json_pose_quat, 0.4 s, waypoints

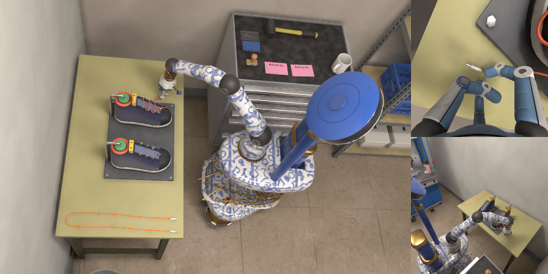R 548 -272 22, 8 3 -100, 97 24 8, 26, tips 0 28 102, 16 8 133, -16 8 133. Base. Camera 627 930 1962, -14 -44 -89, -99 -2 17
{"arm": {"position": [0.548, -0.272, 0.022], "rotation": [0.022, 0.615, 0.787, 0.035], "gripper": 0.026, "thumb": [0.000, 0.028, 0.102], "index": [0.016, 0.008, 0.133], "middle": [-0.016, 0.008, 0.133]}, "base": [0.000, 0.000, 0.000]}

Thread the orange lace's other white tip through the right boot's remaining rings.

{"arm": {"position": [0.545, -0.275, 0.002], "thumb": [0.000, 0.028, 0.103], "index": [0.016, 0.009, 0.133], "middle": [-0.016, 0.009, 0.133]}}
